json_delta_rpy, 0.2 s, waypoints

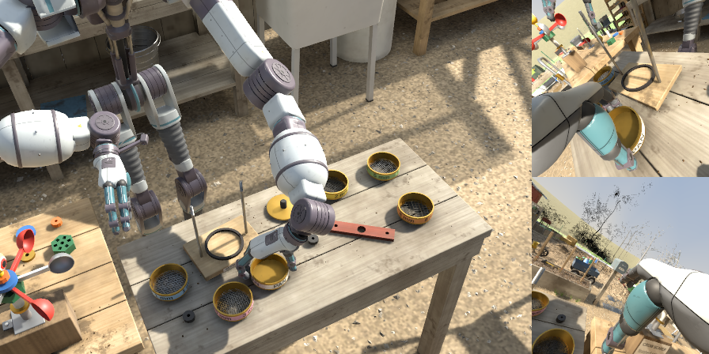R 572 -279 1024, 57 -23 -79, 74 -30 61, 119, tips 21 -14 152, 33 129 154, 9 130 155. L 772 11 813, 0 1 -100, 49 87 1, 106, tips 21 5 154, 34 -120 155, 9 -123 155. Base. Camera 1568 -449 2088, -61 36 -71, 55 83 -5

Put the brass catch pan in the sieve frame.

{"right": {"position": {"x": -0.1, "y": 0.0, "z": -0.2}, "thumb": {"thumb_x": -0.1, "thumb_y": 0.2, "thumb_z": 0.1}, "index": {"index_x": -0.8, "index_y": 0.1, "index_z": -0.1}, "middle": {"middle_x": -0.5, "middle_y": 0.0, "middle_z": 0.0}}, "left": {"position": {"x": 0.0, "y": 0.0, "z": -2.0}, "rotation": {"roll": 0.1, "pitch": -0.1, "yaw": 0.0}, "grip": 0.82, "thumb": {"thumb_x": 0.0, "thumb_y": -3.0, "thumb_z": -1.0}, "index": {"index_x": 0.0, "index_y": 2.0, "index_z": -1.0}, "middle": {"middle_x": 0.0, "middle_y": 5.0, "middle_z": 0.0}}, "base": {"forward": -0.1, "left": -0.1, "turn_left": 0.0}}
